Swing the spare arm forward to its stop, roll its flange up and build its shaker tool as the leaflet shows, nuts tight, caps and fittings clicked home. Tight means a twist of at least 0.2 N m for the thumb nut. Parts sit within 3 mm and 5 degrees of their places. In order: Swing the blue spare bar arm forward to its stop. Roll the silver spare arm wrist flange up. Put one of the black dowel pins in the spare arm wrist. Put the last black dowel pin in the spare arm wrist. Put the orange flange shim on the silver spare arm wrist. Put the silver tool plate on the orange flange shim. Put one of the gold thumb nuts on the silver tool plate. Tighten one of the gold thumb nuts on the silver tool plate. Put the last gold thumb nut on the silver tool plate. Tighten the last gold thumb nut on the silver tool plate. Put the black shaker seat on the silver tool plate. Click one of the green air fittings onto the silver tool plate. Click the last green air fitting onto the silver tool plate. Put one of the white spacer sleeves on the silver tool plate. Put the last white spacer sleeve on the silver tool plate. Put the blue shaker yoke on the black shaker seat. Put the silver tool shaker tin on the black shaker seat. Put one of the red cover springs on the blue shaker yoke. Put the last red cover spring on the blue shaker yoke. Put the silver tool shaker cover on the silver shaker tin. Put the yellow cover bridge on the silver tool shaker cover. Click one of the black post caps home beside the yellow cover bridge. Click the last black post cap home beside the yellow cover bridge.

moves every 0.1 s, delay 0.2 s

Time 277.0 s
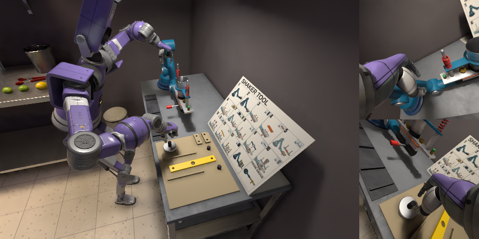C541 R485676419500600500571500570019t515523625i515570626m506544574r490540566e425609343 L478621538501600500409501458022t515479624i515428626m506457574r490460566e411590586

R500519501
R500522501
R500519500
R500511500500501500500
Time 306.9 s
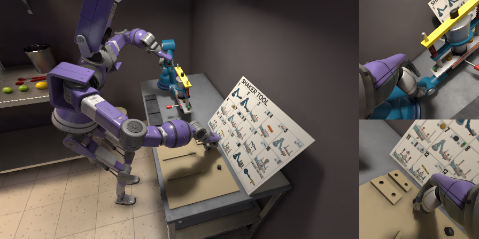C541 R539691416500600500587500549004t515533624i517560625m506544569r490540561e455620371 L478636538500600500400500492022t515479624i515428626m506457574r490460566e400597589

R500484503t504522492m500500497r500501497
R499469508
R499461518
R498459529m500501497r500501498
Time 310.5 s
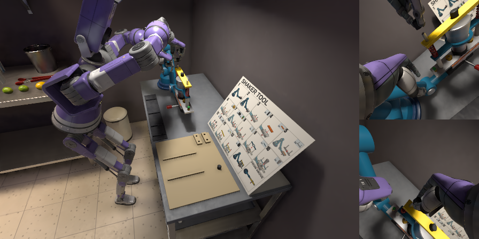C541 R497609518500600500588500548005t516533624i516560625m507545563r489543556e464570431 L478636538500600500400500492022t515479624i515428626m506457574r490460566e400597589

R500507500
R500507499
R500504499
hold
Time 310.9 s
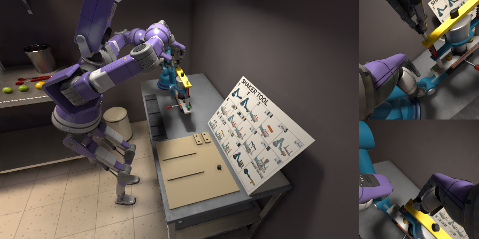C541 R497612518500600500588500548005t516533624i516560625m507545563r489543556e465572431 L478636538500600500400500492022t515479624i515428626m506457574r490460566e400597589

hold
R500505500
R500509500
R500511500
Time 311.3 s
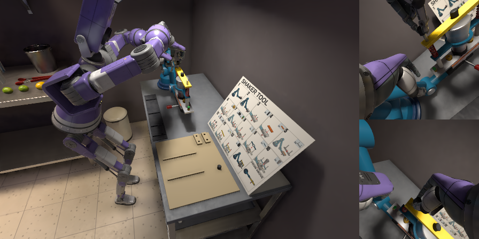C541 R497613518500600500588500548005t516533624i516560625m507545563r489543556e465572431 L478636538500600500400500492022t515479624i515428626m506457574r490460566e400597589

R500510500
R500508500
hold
hold
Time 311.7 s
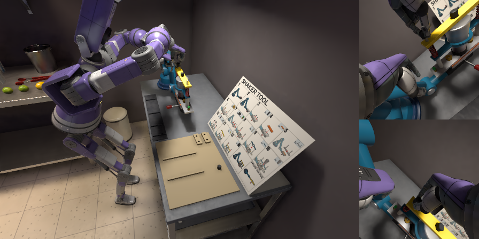C541 R497616518501600501588499548005t516533624i516560625m507545563r489543556e466574430 L478636538500600500400500492022t515479624i515428626m506457574r490460566e400597589

R501504500
R501502500
R500500500
R500498500
hold
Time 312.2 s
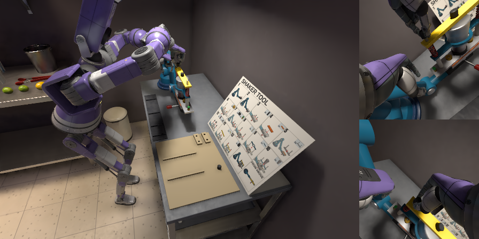C541 R497616518500600500588500548005t516533624i516560625m507545563r489543556e466573430 L478636538500600500400500492022t515479624i515428626m506457574r490460566e400597589

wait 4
Rt501512497i502490497
Rt500501500i500499500
R500499500t500499500i500501500
Rt500499500i499501500
Rt500498499i500502499
Rt500498500i500502500
Rt500492500i500508500m500499504r500499504
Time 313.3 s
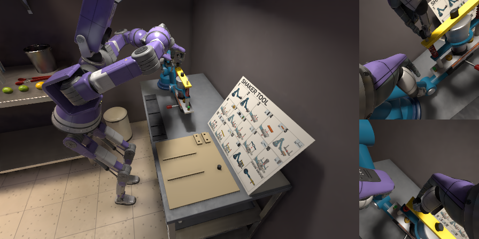C541 R497615518500600500588500548009t516530624i515562625m507545563r489543556e466573431 L478636538500600500400500492022t515479624i515428626m506457574r490460566e400597589

Rt500493500r500499505
Rt500495500m500499508r501499505
Rm500499507r501499505
Rm500500506r501499505
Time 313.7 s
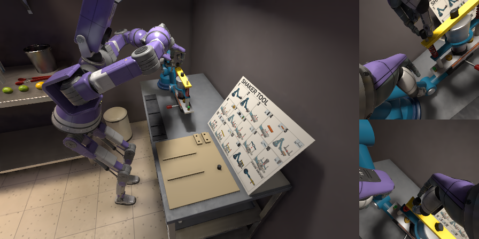C541 R497615518500600500588500548019t515523624i515570625m507544567r489542560e466573431 L478636538500600500400500492022t515479624i515428626m506457574r490460566e400597589

Rm500500502r500499504
R503494496500501500500m500501502
R509484488
R518482475500502500500e501492481
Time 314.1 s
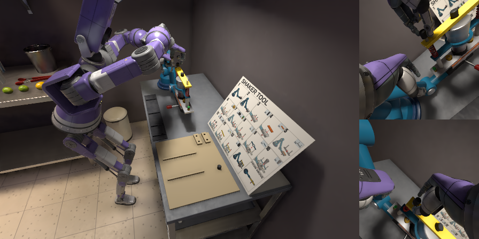C541 R497614517500600500588500548019t515523624i515570625m507543573r490541565e465573430 L478636538500600500400500492022t515479624i515428626m506457574r490460566e400597589

R527488463500502500500e503495471
R532494456500503500500e504500466
R533496454500503500500e504504466
R532498453500503500500e503505467
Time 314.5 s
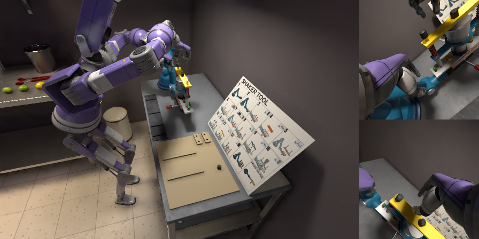C541 R507609503500600500589499545020t515523624i515570625m507544574r490541565e466571419 L478636538500600500400500492022t515479624i515428626m506457574r490460566e400597589

R530501451500504500500e501505466
R526508451500504501500
R522513450500504500500
R519519450499505500500
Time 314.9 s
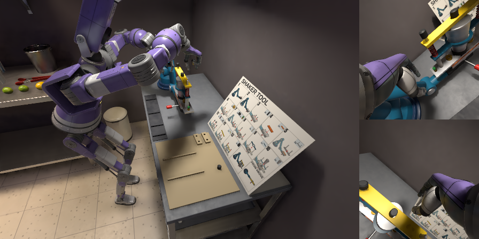C541 R520609483500600501592500540020t515523624i515570625m507544574r490541565e467574404 L478636538500600500400500492022t515479624i515428626m506457574r490460566e400597589

R517522450499505500500
R516522451500505500500e493513465
R516522451500505500500e491512467
R516522451500505500500e491514470
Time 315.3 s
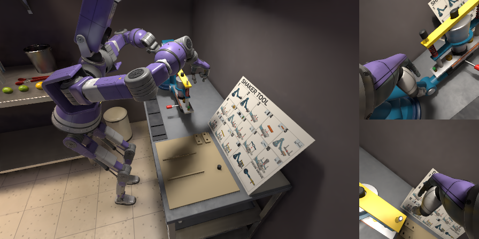C541 R527618461500600500594500533020t515523624i515570625m507544574r490541565e465580388 L478636538500600500400500492022t515479624i515428626m506457574r490460566e400597589

R516523451500504500500e491514473
R516525451500505500500e490513475
R515526453500505500500
R514532454500506500500
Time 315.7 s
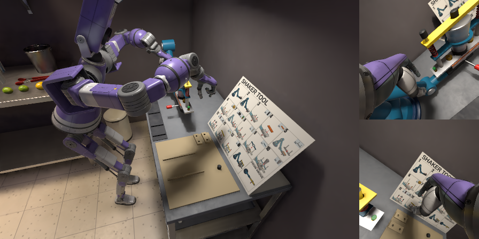C541 R534628440500600501596500527020t515523624i515570625m507544574r490541565e461586376 L478636538500600500400500492022t515479624i515428626m506457574r490460566e400597589

R512536457500506500500
R511537459499506500500
R510539459499506500500
R510538460500507500500
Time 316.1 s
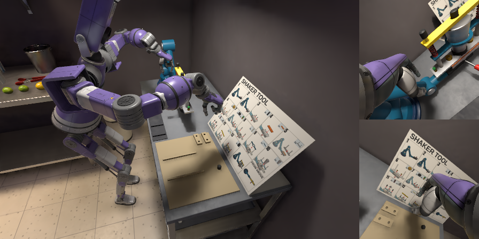C541 R539643421500600500598500518020t515523624i515570625m507544574r490541565e457594369 L478636538500600500400500492022t515479624i515428626m506457574r490460566e400597589

R510538460500507500500e493515491
R511539459500506499500e495514493
R511539460500506499500
R510539459500506500500
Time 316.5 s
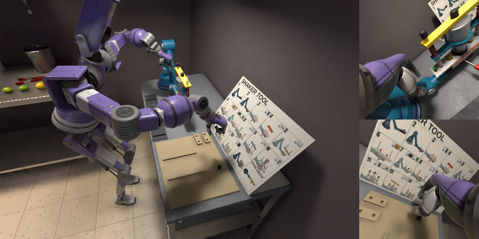C541 R543659404500600500600500509020t515523624i515570625m507544574r490541565e454601365 L478636538500600500400500492022t515479624i515428626m506457574r490460566e400597589

R510538459500506500500
R508537467500505500500
R505534480500504499500
R503526490
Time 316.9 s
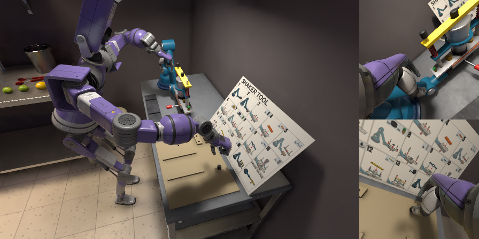C541 R547675387499600501600501501020t515523624i515570625m507544574r490541565e454609366 L478636538500600500400500492022t515479624i515428626m506457574r490460566e400597589

hold
hold
R500500500
hold
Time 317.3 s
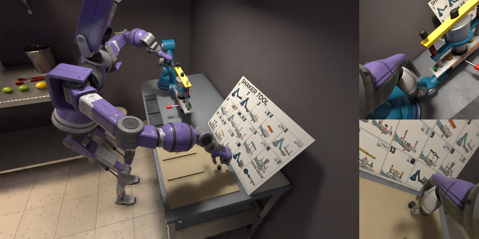C541 R548682385500600501600500499020t515523624i515570625m507544574r490541565e454613367 L478636538500600500400500492022t515479624i515428626m506457574r490460566e400597589

hold
R500509500
R500518500
R500522500e503507508
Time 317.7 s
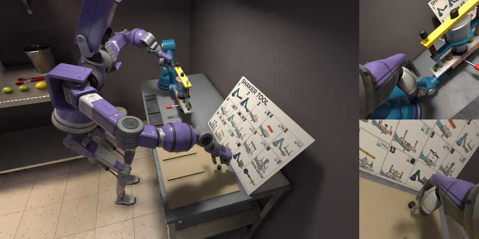C541 R548684385500600500600500499020t515523624i515570625m507544574r490541565e454614367 L478636538500600500400500492022t515479624i515428626m506457574r490460566e400597589

R500519501499500500500e503506507
R500511500
hold
hold
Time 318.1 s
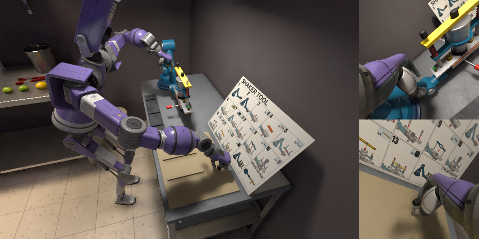C541 R548691385500600499600500499020t515523624i515570625m507544574r490541565e455617370 L478636538500600500400500492022t515479624i515428626m506457574r490460566e400597589

hold
Rt500503500i500498500
Rt500505500i500496500
hold
Rt500504500i500496500
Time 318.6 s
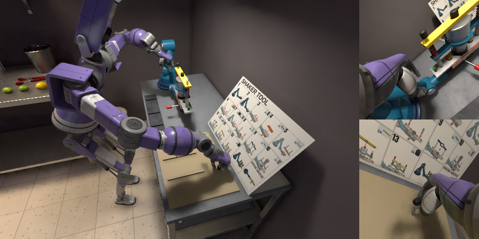C541 R548691385500600500600500499017t515525624i515569625m507544574r490541565e455617370 L478636538500600500400500492022t515479624i515428626m506457574r490460566e400597589

Rt500504500i500496500
Rt500504500i500496500
Rt500504500i500496500
Rt499504500i500496500
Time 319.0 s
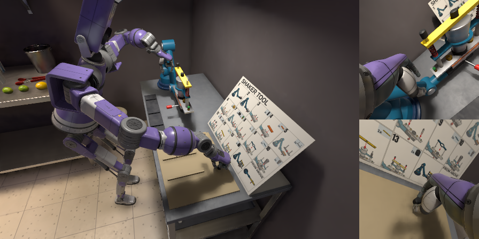C541 R548691385500600500600500499009t516530624i516564625m507544574r490541565e455617370 L478636538500600500400500492022t515479624i515428626m506457574r490460566e400597589

Rt499500500i500499500
Rt500508497i501492497m500500499r500500499
Rt502516494i503484494m500500497r500500497
Rt503522492i504479492
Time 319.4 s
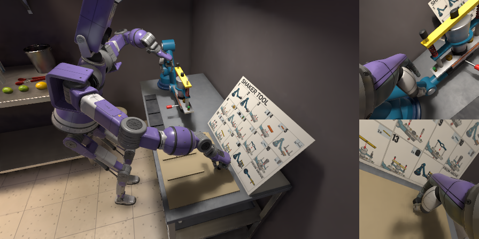C541 R548691385500600500600500499007t515531624i516562625m507544574r490541565e455617370 L478636538500600500400500492022t515479624i515428626m506457574r490460566e400597589

Rm500500497r500500497
R500498501m500500497r500500497
R498485504i501481492m500500497
R496470509t505520493m500500497r500500497
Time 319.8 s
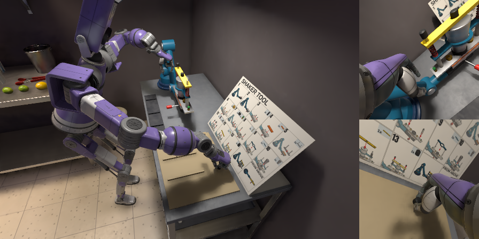C541 R548691385500600500600500499004t514533623i519561625m507544570r490541562e455617370 L478636538500600500400500492022t515479624i515428626m506457574r490460566e400597589

R490464519m500500497r500501497
R485463530
R483465535m500500497r500501498e497480492
R484465536e499480496
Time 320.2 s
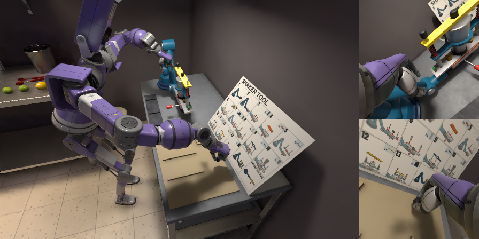C541 R544677393500600499600500499005t515533624i516560625m507544567r490542558e453610365 L478636538500600500400500492022t515479624i515428626m506457574r490460566e400597589

R483464537t504521492m500500497r500501498
R482465536
R483466535
R483465536
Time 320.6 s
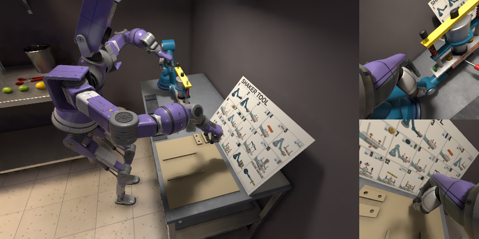C541 R537662408501600499600499499004t515533624i516560625m507544563r490543556e452602363 L478636538500600500400500492022t515479624i515428626m506457574r490460566e400597589

R483465537e507482509
R483464538501500501500e509480512
R483465536
R483465536
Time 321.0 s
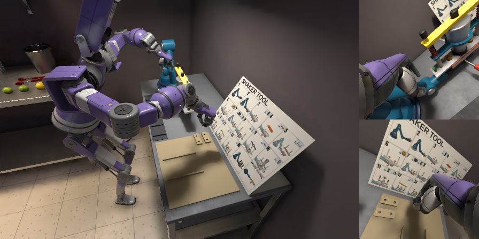C541 R530647423500600500600500498004t516533624i516561625m507544563r490543556e455595367 L478636538500600500400500492022t515479624i515428626m506457574r490460566e400597589

R483463536500501500500
R483465536
R483465536e510479523
R483465536e509475525
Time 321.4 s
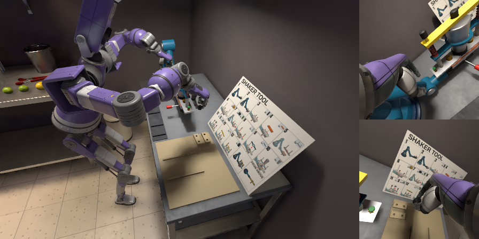C541 R523632439500600500600500497004t516533624i516561625m507544563r490543556e459588374 L478636538500600500400500492022t515479624i515428626m506457574r490460566e400597589

R483464536
R483465536
R483465536
R483468535
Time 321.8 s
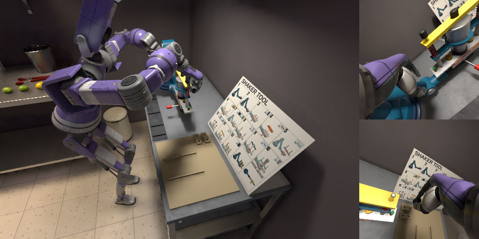C541 R516617454500600500600500497004t516533624i516561625m507544563r490543556e463578384 L478636538500600500400500492022t515479624i515428626m506457574r490460566e400597589

R487480528
R492495518
R496501508
hold
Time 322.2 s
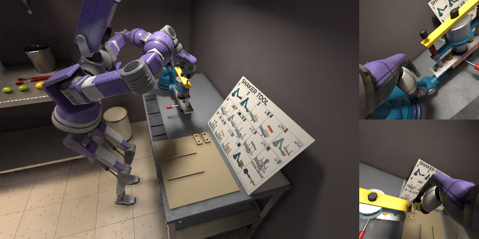C541 R510608466500600500600500497004t516533624i516561625m507544563r490543556e464572395 L478636538500600500400500492022t515479624i515428626m506457574r490460566e400597589

R500501500
hold
Rt505520493m500501500
hold
R500501500
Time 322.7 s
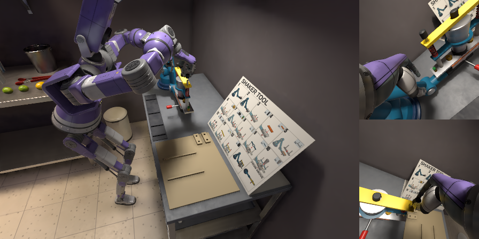C541 R510608467500600500600500497004t516533624i516561625m507544563r490543556e465573395 L478636538500600500400500492022t515479624i515428626m506457574r490460566e400597589

R500504500
R500506500
R500507499t501521493
R500506500
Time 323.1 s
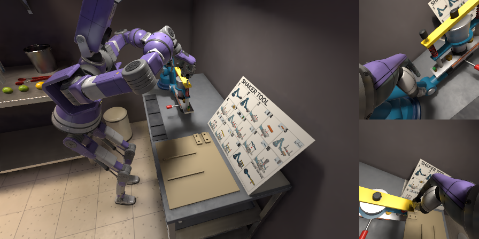C541 R510610467500600500600500497005t519533624i516561625m507545563r490543556e465573395 L478636538500600500400500492022t515479624i515428626m506457574r490460566e400597589

R500507500e500500500
R500506500
hold
hold
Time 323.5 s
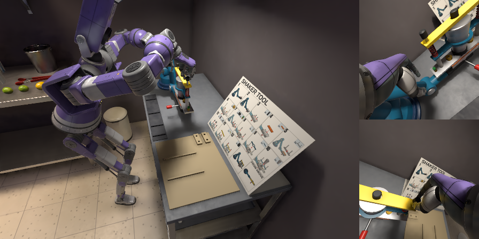C541 R510612467500600500600500497005t518533624i516561625m507545563r490543556e465574394 L478636538500600500400500492022t515479624i515428626m506457574r490460566e400597589

hold
R500504500
R500509500
R500511500
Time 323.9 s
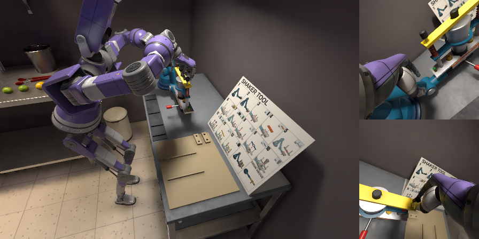C541 R510613467500600500600500497005t518533624i516561625m507545563r490543556e465574394 L478636538500600500400500492022t515479624i515428626m506457574r490460566e400597589

R500511500t501521492
R500509500
hold
hold
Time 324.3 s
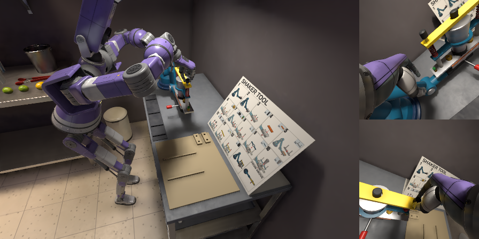C541 R509615467501600501600499497004t517534624i516561625m507545563r490543556e465576394 L478636538500600500400500492022t515479624i515428626m506457574r490460566e400597589

R501505500
R501502500
R500500500
R500498500
hold
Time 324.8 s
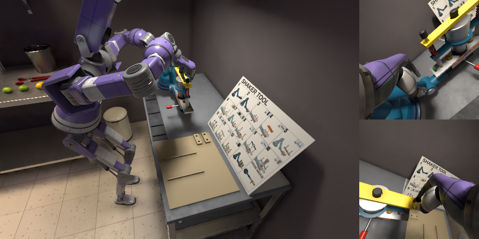C541 R510615467500600500600500497005t517533624i516561625m507545563r490543556e465576394 L478636538500600500400500492022t515479624i515428626m506457574r490460566e400597589

hold
hold
Rt500520492
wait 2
Rt500510497i501490497 L497491509500494500500
Rt501500500i500499500 L495481519500487500500
R500499500t500499500i500501500 L493475524500484500500
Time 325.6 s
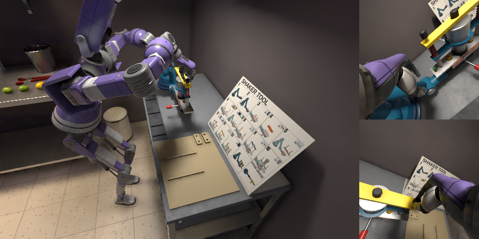C541 R510615467500600500600500497005t517533624i516561625m507545563r490543556e465576394 L478635538500600500400500491022t515479624i515428626m506457574r490460566e399597589

R500498499t500499500i500501500 L494475524500484500500
R497494492t500499500i500502500 L494476523500484501500
R493492483500499500500t500498500i500502500 L495480520500486501500
R487503471500498500500t499492500i500507500m500498503r500499504 L497487512
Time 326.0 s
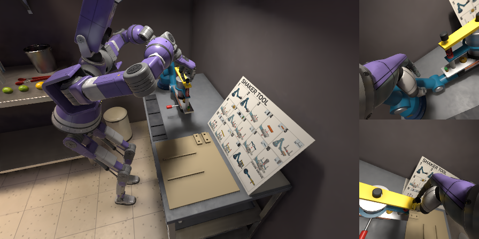C541 R509614466500600500600500498008t517531624i516563625m507545563r490543556e465575393 L476625548501600500405500469022t515479624i515428626m506457574r490460566e397597589

R483517462500497500500m500498507r500498506e486509458 L499496504501497500500
R482525458500497501500t499494500i500505500m500498508r500498508e483513456
R482525457500497501500t499498500m499500506e480516457 L500500499
R482524459500497501500i499500500m499501505r500500504e477517458
